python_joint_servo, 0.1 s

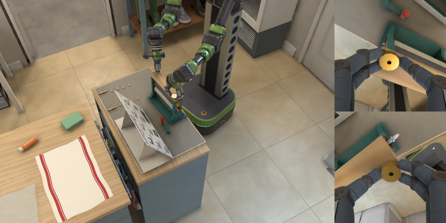R joints -30 35 78 14 -75 159, 630 121 1109, 0 0 -100, -62 -78 0, 23, tips 0 -21 145, 12 20 146, -12 19 146. L joints 17 45 60 41 -105 95, 705 341 1110, 0 1 -100, 20 -98 -1, 23, tips 0 21 144, 12 -19 146, -12 -20 146. Torso joints 780. Base. Camera 1569 1249 2571, -41 -46 -79, -73 68 -2
right.servo_j([-0.518, 0.614, 1.354, 0.249, -1.314, 2.774])
right.gripper.move(0.023)
right.move_thumb(0.000, -0.021, 0.145)
right.move_index(0.012, 0.020, 0.146)
right.move_middle(-0.012, 0.019, 0.146)
left.servo_j([0.298, 0.788, 1.044, 0.717, -1.828, 1.658])
left.gripper.move(0.023)
left.move_thumb(0.000, 0.021, 0.144)
left.move_index(0.012, -0.019, 0.146)
left.move_middle(-0.012, -0.020, 0.146)
torso.move(0.780)
base.move(0.000, 0.000, 0.000)

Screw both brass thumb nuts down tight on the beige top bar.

right.servo_j([-0.474, 0.670, 1.256, 0.528, -1.464, 2.307])
right.gripper.move(0.025)
right.move_thumb(0.000, -0.022, 0.144)
right.move_index(0.012, 0.021, 0.146)
right.move_middle(-0.012, 0.020, 0.146)
left.servo_j([0.291, 0.686, 1.231, 0.634, -1.604, 2.073])
left.gripper.move(0.024)
left.move_index(0.012, -0.019, 0.145)
